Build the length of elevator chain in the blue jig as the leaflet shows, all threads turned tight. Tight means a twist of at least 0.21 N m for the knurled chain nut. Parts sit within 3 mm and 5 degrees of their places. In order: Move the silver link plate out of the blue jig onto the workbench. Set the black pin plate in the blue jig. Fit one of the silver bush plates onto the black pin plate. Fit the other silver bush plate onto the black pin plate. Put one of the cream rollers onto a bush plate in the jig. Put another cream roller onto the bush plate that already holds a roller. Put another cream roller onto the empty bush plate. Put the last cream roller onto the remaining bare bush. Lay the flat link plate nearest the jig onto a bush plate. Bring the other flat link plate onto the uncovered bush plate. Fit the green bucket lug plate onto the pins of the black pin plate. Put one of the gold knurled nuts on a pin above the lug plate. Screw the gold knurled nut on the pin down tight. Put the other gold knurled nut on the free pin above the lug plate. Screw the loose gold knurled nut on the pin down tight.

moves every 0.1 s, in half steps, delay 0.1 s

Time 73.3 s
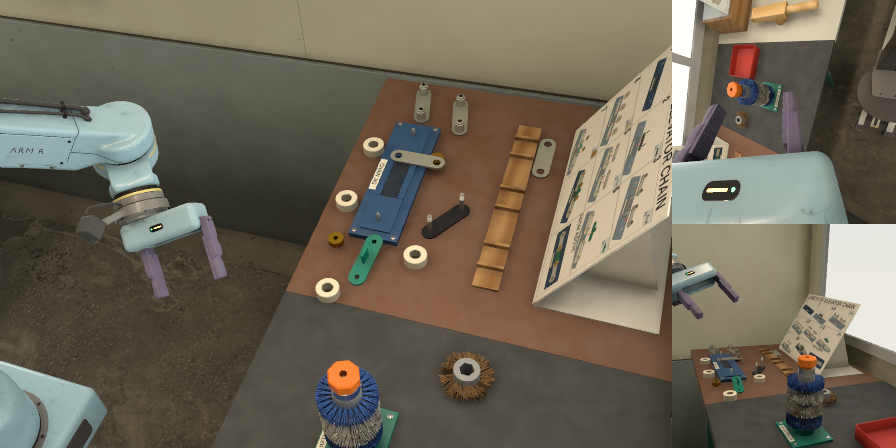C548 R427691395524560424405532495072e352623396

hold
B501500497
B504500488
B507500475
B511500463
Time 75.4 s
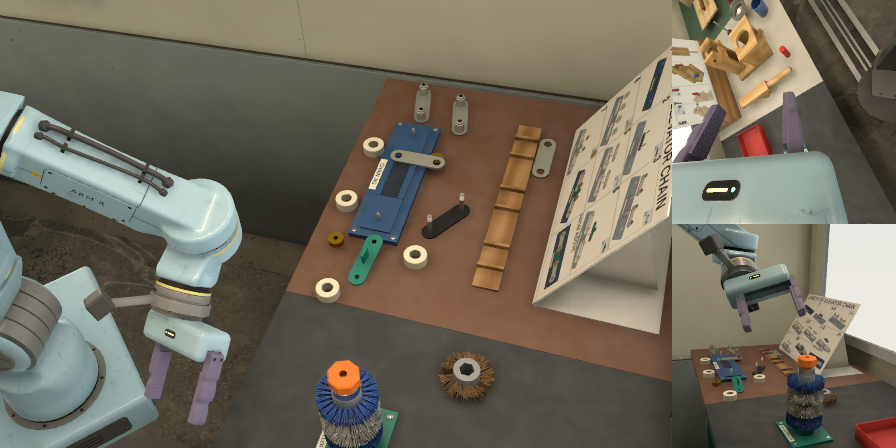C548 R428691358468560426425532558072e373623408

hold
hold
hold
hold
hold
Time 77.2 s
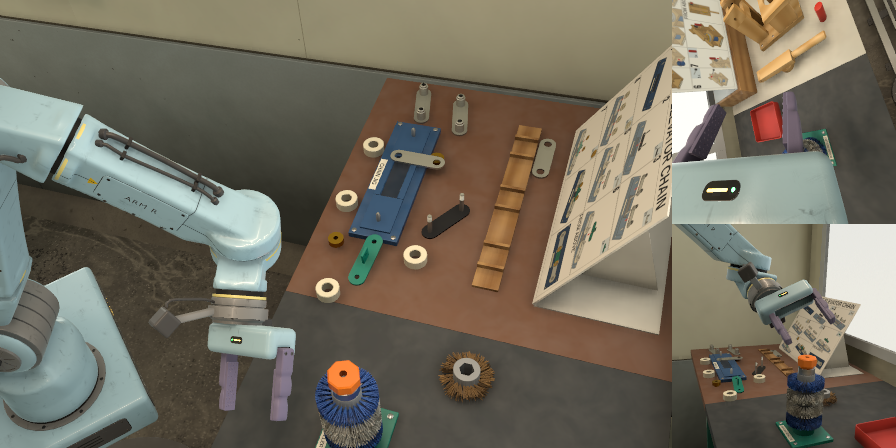C548 R450699358489556418419543540072e387627410

R578532523495478489500e550518524
R581536531495476489500e549522530
R584540541497474490500e549524533
R587542550497472488500e550526540
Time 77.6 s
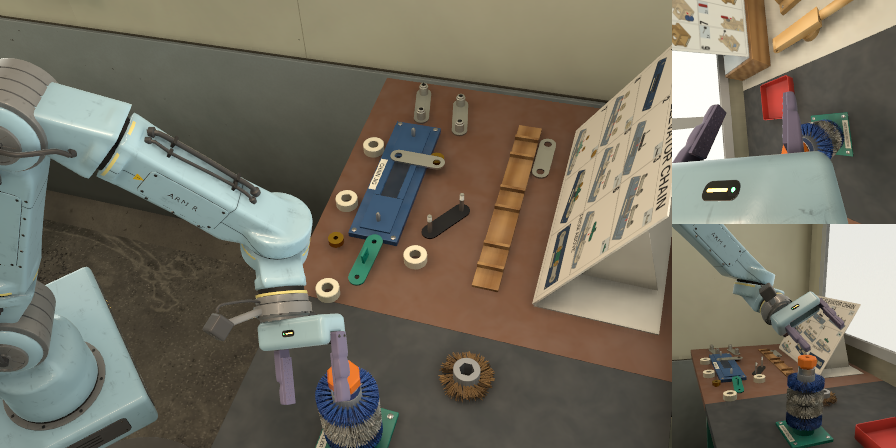C548 R470708364510552415417552522072e401632417

R586542556499470488500e547528547
R583546565499468490500e544532555
R582548575499468490500e542536561
R583562590505466492500e541542567
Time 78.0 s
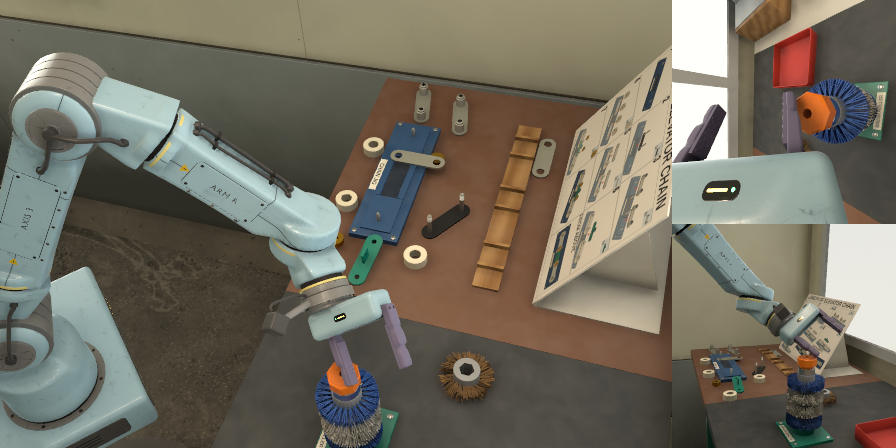C548 R486714374530549418419558505072e408637425

R575554591505466492500e533542568
R568550600505464494500e526544575
R566552610504462496500e520546579
R569546620507460495500e515550582
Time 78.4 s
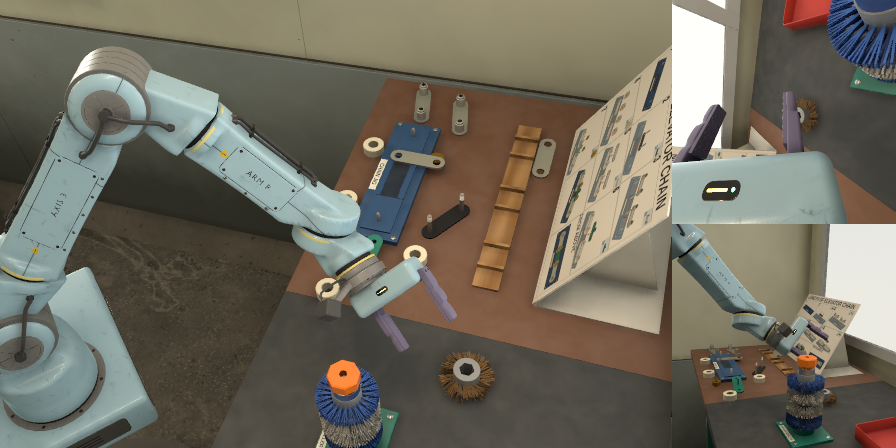C548 R505729398555550433424562484072e417649445

R569536620510460497500e508548575
R569522620510458499500e503544567
R564510614510458499500e500538554
R556504611510460501500e499534546
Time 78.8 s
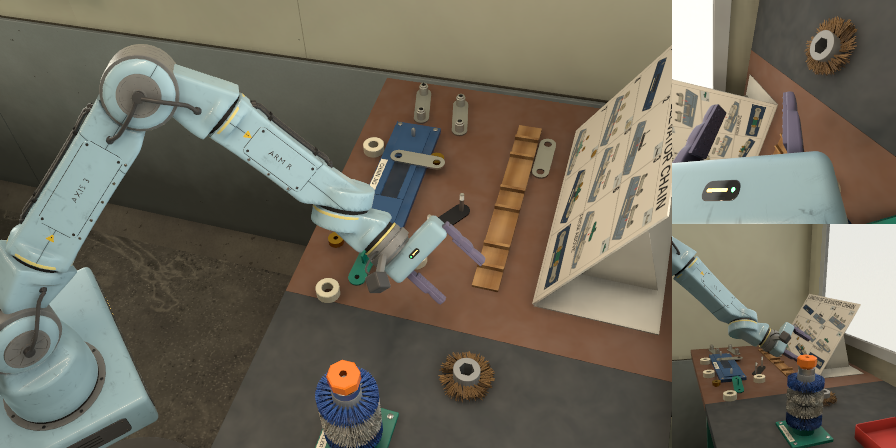C548 R519736424573552455432565466072e419659460

R550500610508460505500e499532542
R542498613507460507500e498530540
R532498612505462509500e496530538
R520500609501466512500e494530534
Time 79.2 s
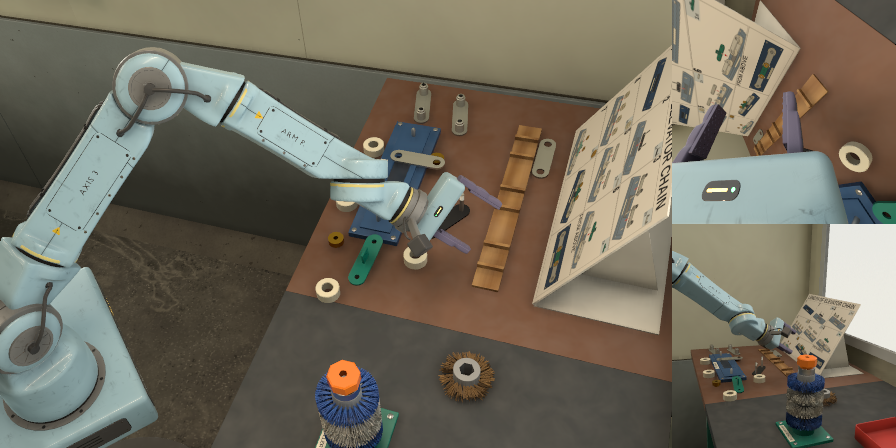C548 R528736445579557478440565453072e418665467

R514502612498464514500e494530534
R503506605496468516500e492530535
R494506596494470515500e491528531
R486508589492472517500e489528531
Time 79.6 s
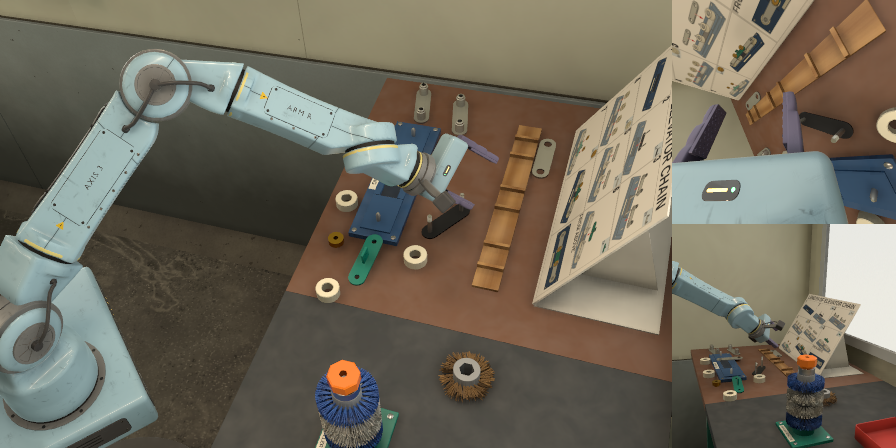C548 R531737468576565497447559438072e417672475

R481510584490476519500e489530531
R476510574488478517500e489528529
R473512565486480517500e487528527
R469510561484484516500e487526527
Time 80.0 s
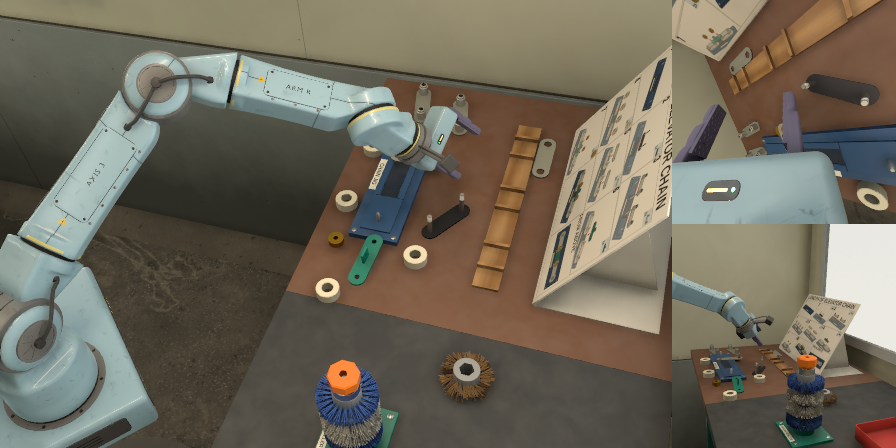C548 R527739486566575505453546425072e414678482

R468510557484486516500e487526525
R468508549482486514500e487524523
R469506541483488512500e488522521
R468506537483490512500e486522521
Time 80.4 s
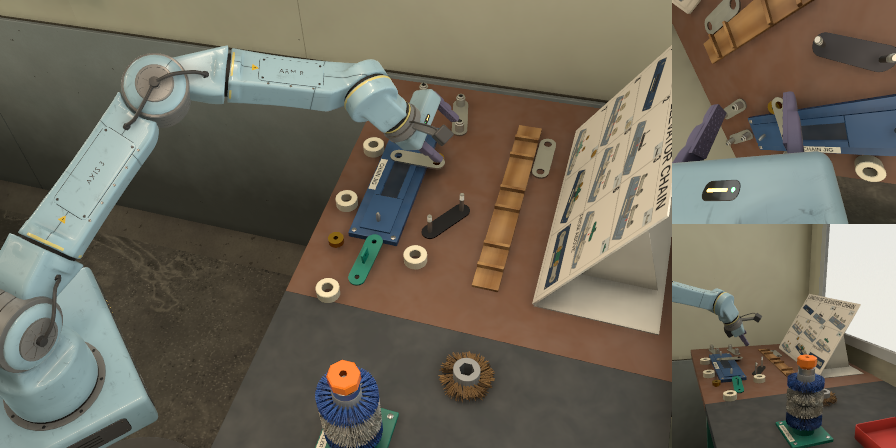C548 R520741498556583502458531415072e411684487

R470506533483492510500
R475506527483494508500
R475504523485494506500
R478502520487496507500
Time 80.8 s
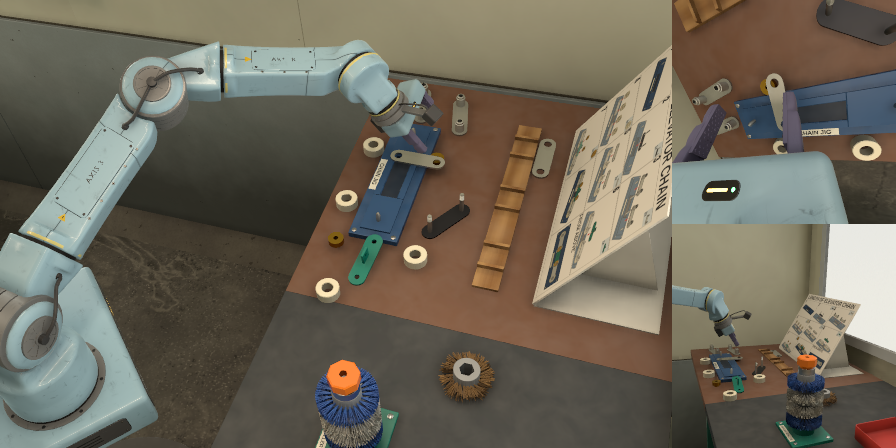C548 R513743506549587493462515409072e408689492

R480500516487496505500e491516513
R484500514490496503500
R487500511492498503500
R491500505494500503500
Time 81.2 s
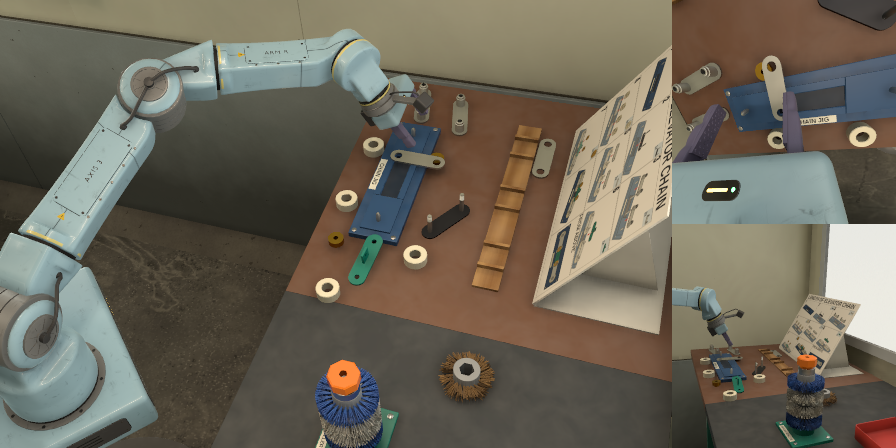C548 R509743510547587487465505407072e406691494

R493502505496500502500
hold
R498500500
hold
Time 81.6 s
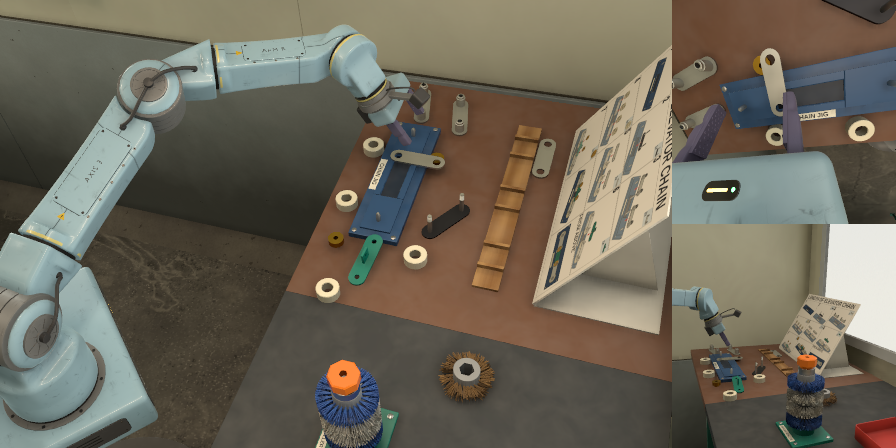C548 R508743510546587485465502407072e406692495

hold
hold
R510510499500500500467
R519520496500500502500
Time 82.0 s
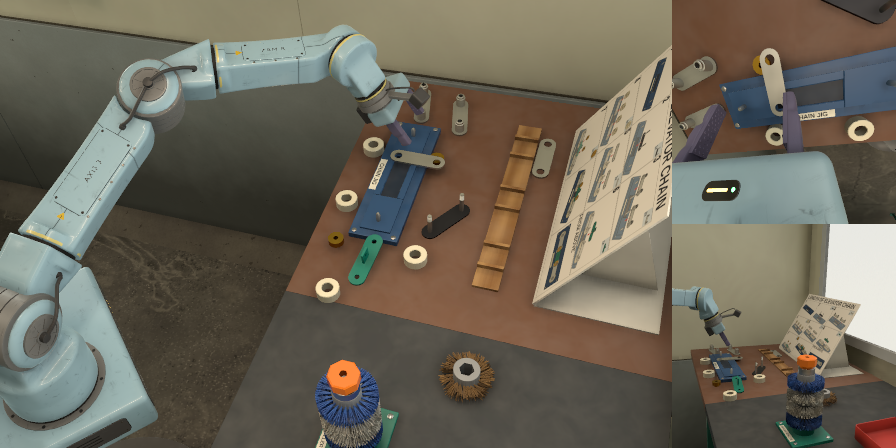C548 R508743510546587485465503406072e406692495

R519540496
R510550497
R510550499
R516540498
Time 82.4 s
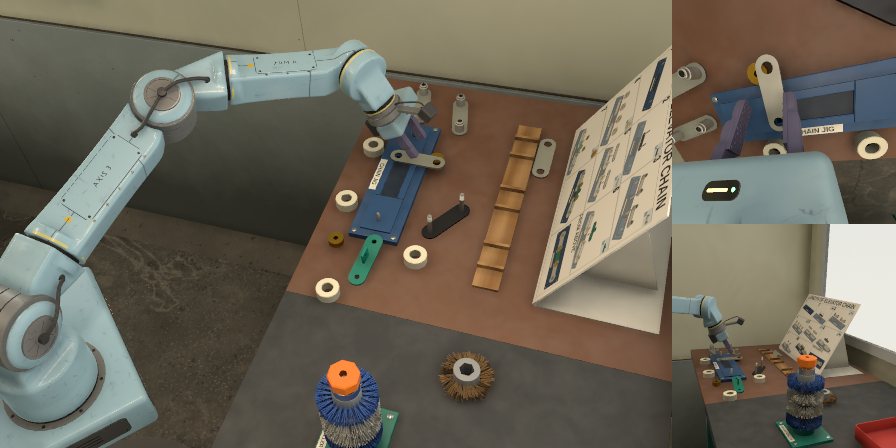C548 R512753510545588485465502406039e410698494

R516534498500502500500
R510526499
R504514500
R502502500
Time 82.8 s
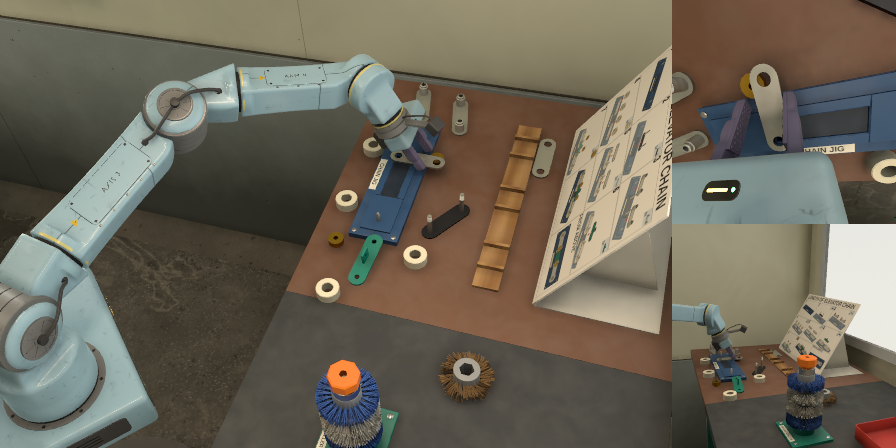C548 R514759509545588484464502407039e413702493

hold
hold
R500500500500500500461
hold
hold
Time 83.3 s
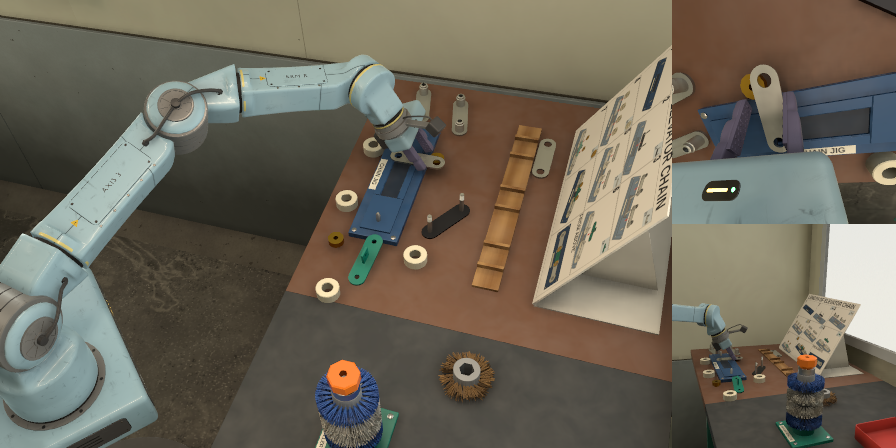C548 R514759509545588484464502407030e413703493

hold
hold
hold
R500498498500498500500
R507486495500488500500
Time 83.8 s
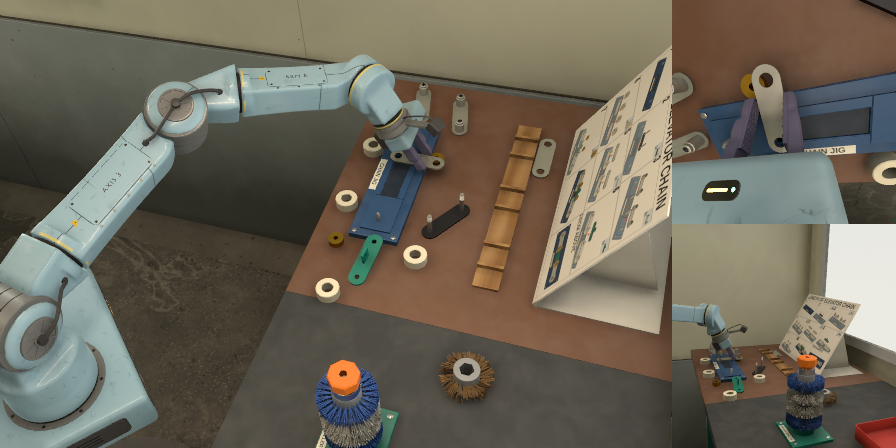C548 R514759509545588484464502407029e413703493

R513474491500476500500
R522474484498462498500
R528482479498452498500
R531492477500446500500
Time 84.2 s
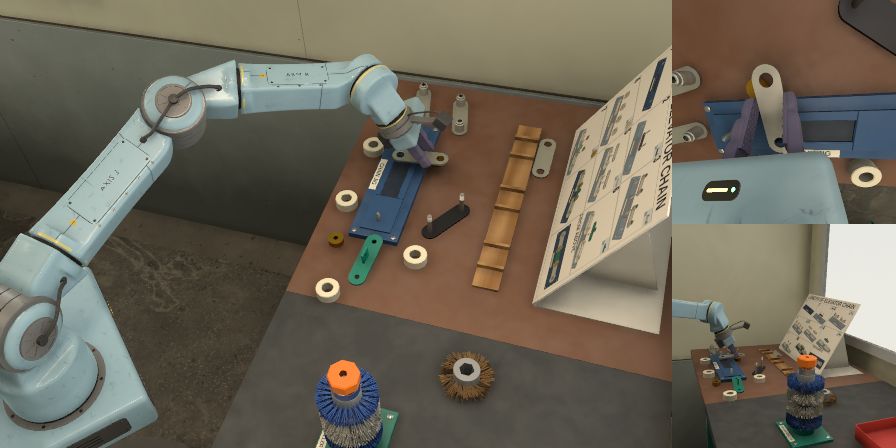C548 R518754507548588494485501401029e415696490

R531496475500442500500
R531502475498442500500
R529506475498442500500
R529516475498444500500
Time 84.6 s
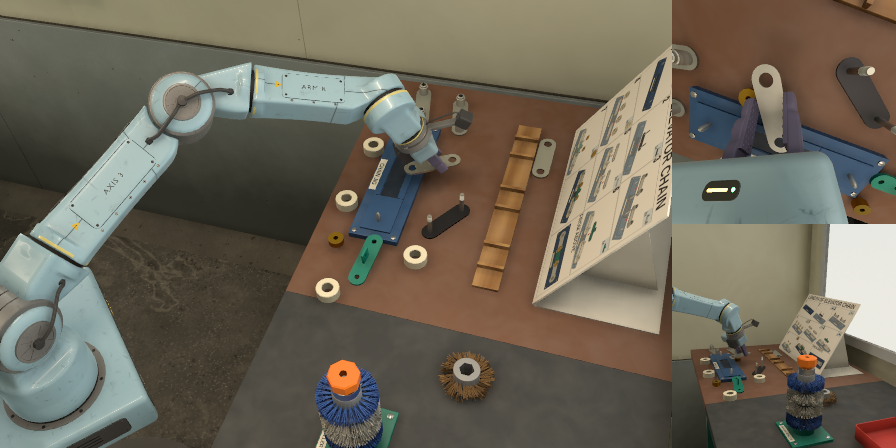C548 R524754502547588512522501403029e421690483

R527522477498446498500
R522528482500456500500
R516528486500468500500
R507518491500482500500
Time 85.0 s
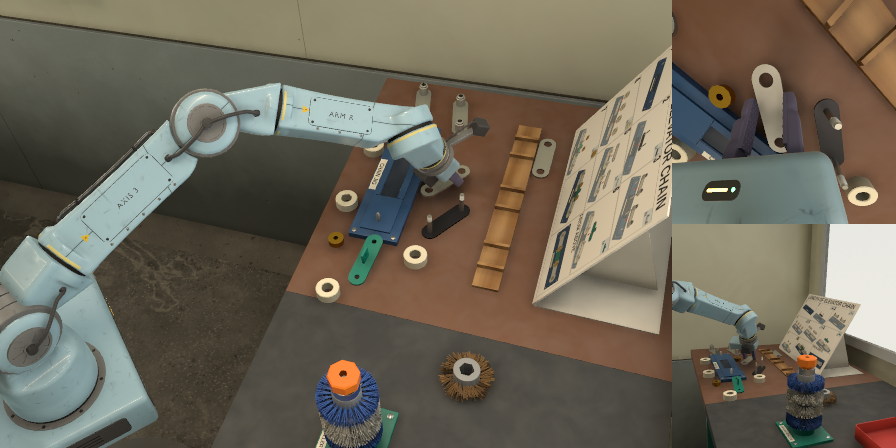C548 R530759497538588529560500420029e433691470

hold
hold
hold
R500502500
R500504502500498500500
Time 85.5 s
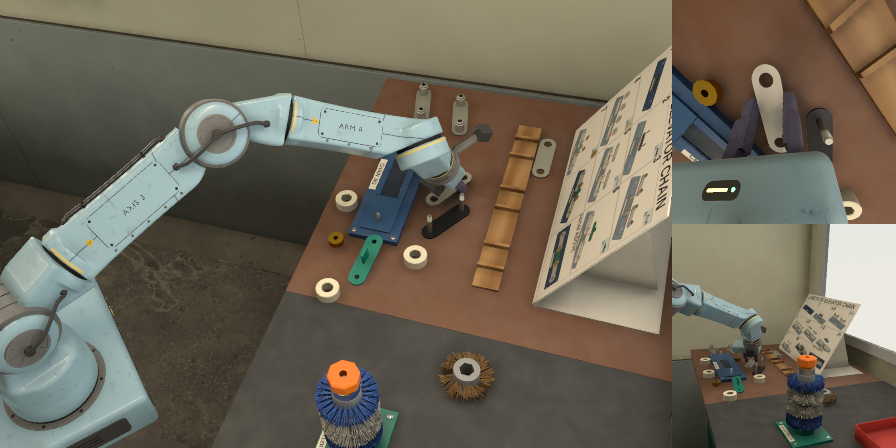C548 R530761496537587531564500423029e434691469

R502508502
R500510500500498500500
R500510500
R500506500
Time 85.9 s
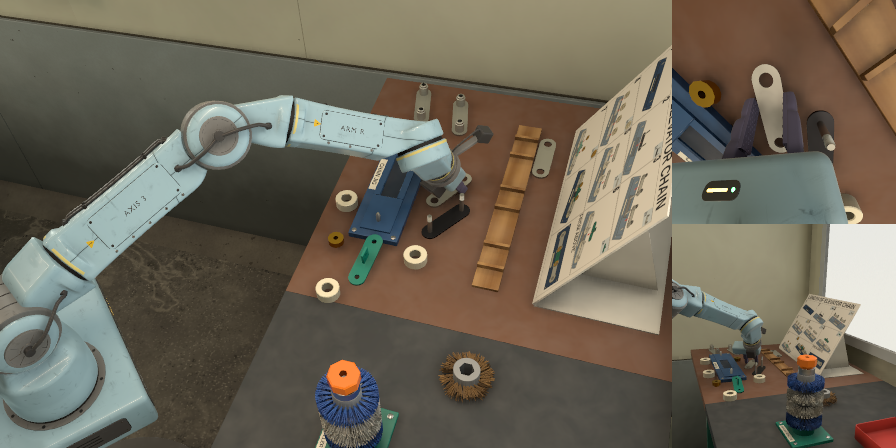C548 R530762496537587532565500424029e434692469

R500500500
hold
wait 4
R500500500500500500510
R500500500500500500508
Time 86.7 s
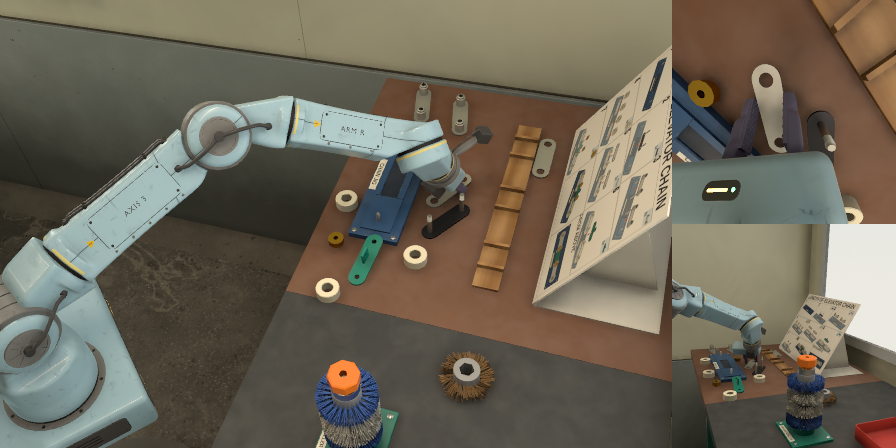C548 R530762496537587532565500424029e434692469

hold
hold
hold
R500496498
R502488498
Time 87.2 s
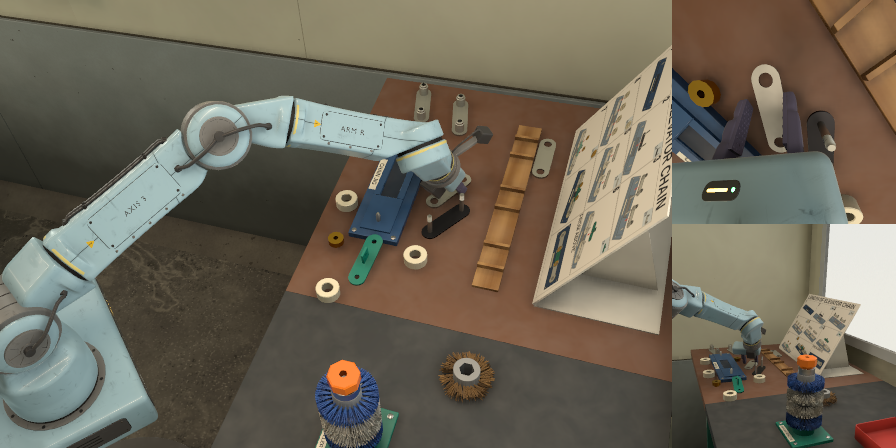C548 R530762496537587532565500424037e434692469

R501472492500504500500
R497454488500508500500
R493442475500514500500
R488442460500524502500
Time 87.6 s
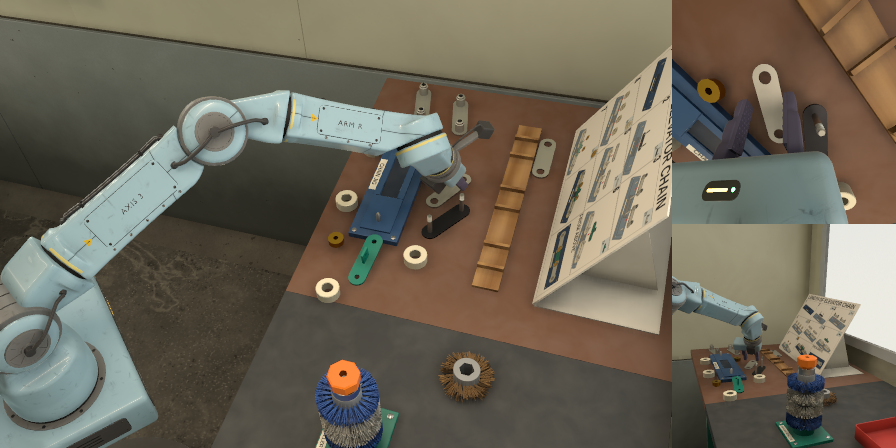C548 R530756495538587531563500422037e433688469

R487458452500530502500
R485482452498530500500
R487500456498526500500
R490506467500520500500
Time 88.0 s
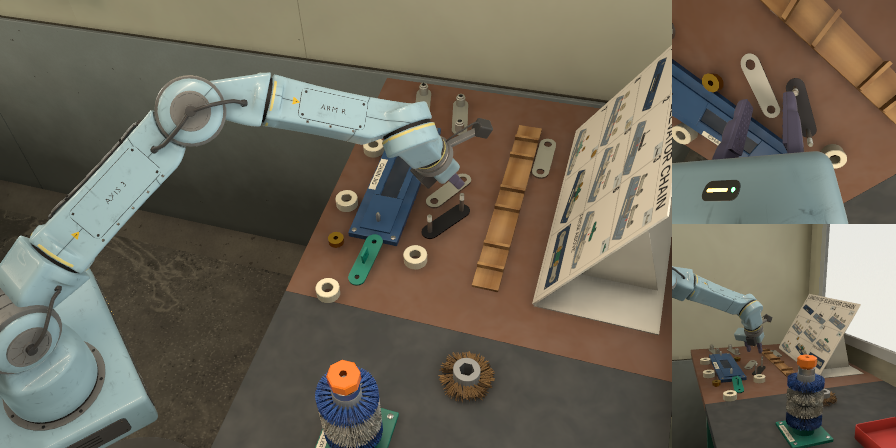C548 R527748484543588521544500410037e426678471

R494508479500512500500
hold
R500500500
hold
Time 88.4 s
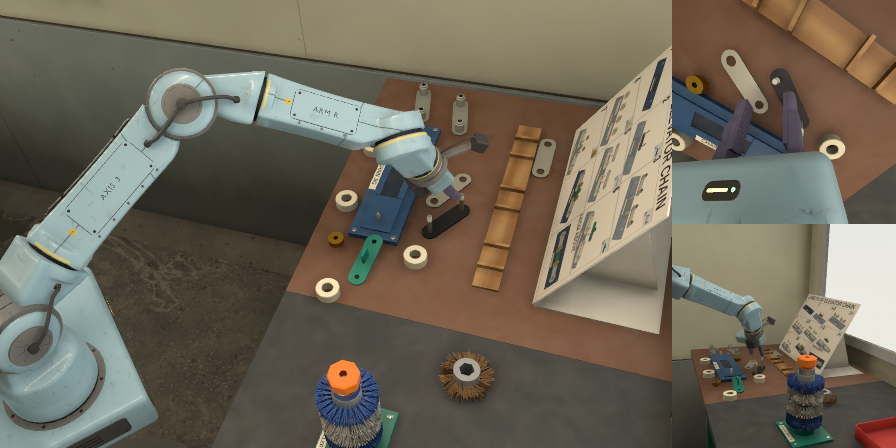C548 R526749481544588518537500407037e425678471

R500500500500500500483
R508518505
R519544510
R523556511
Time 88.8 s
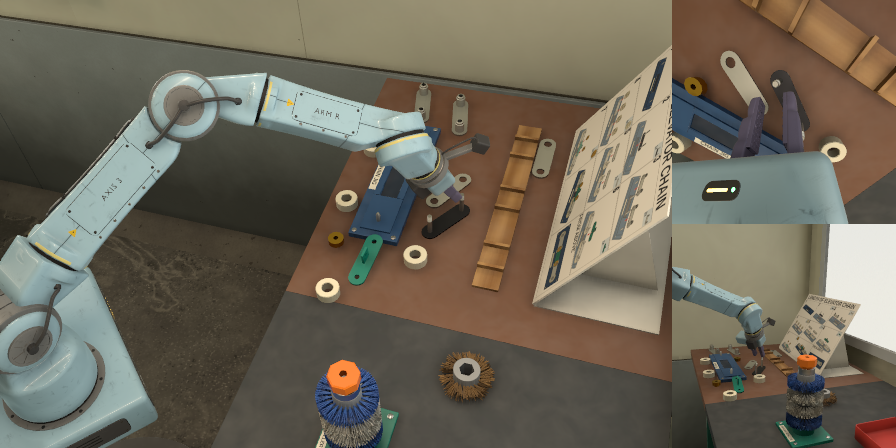C548 R527751481545588518537500407020e426679471

R519550510
R511530507
R506512503
hold
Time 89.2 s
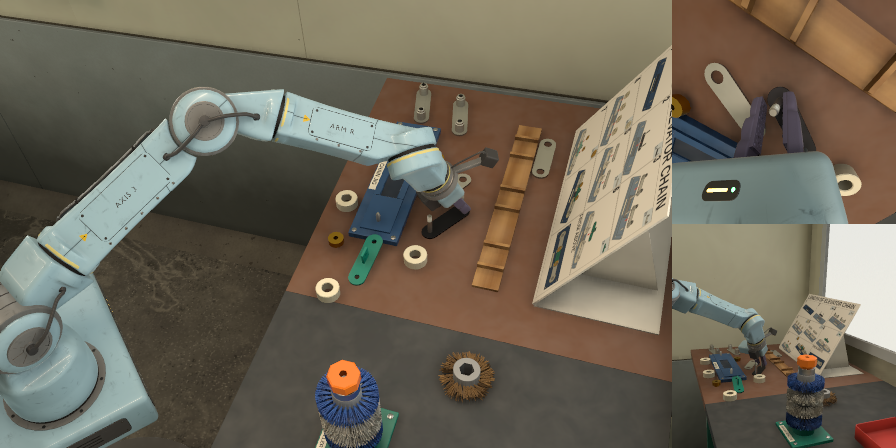C548 R531760483544588518537500407020e430688472

R500500500
R500502500500500500480
R500500500
hold
hold
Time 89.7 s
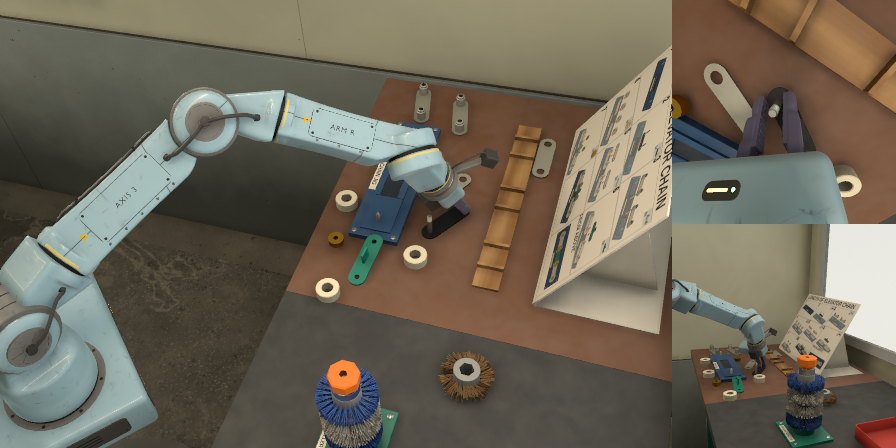C548 R531760483544588518537500407014e431688472

hold
hold
hold
R495486506500498500500
R491466511500494500500
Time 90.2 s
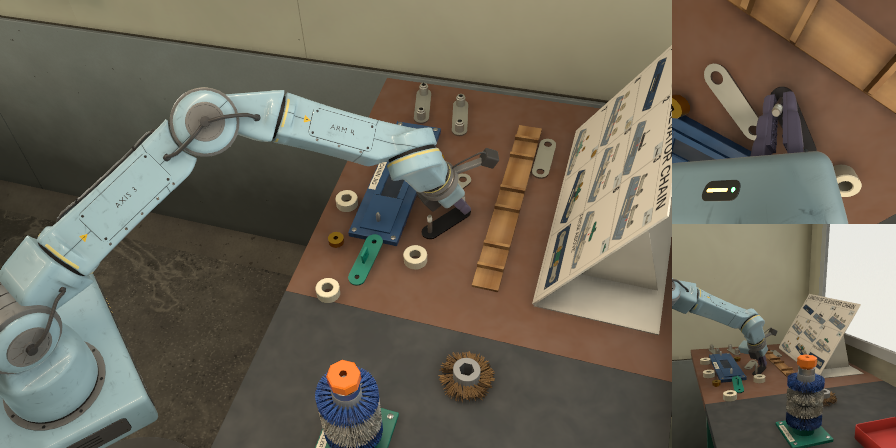C548 R531760483544588518537500407007e431688472

R479454526500486500500
R465454542500478500500
R455466557500470502500
R451478563500466502500
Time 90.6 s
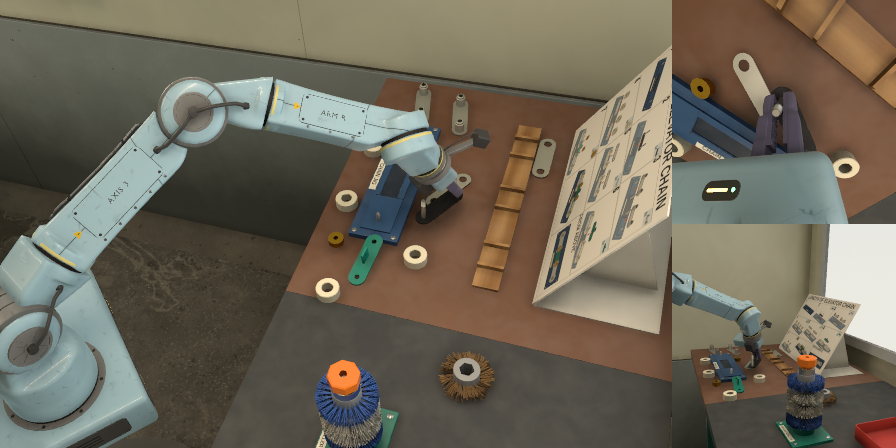C548 R525751490542588524549500413007e425680473

R451492561500466500500
R449498563500466500500
R449504563500468500500
R451510559500470500500
